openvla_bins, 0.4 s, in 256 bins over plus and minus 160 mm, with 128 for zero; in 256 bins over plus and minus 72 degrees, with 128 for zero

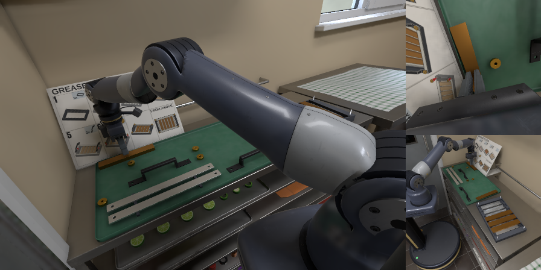R -285 56 691, 10 85 52, 47 42 -78, 7. Base. Camera 417, -10 -85 -52

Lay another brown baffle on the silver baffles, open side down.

130 133 131 128 128 128 20 128 128 128
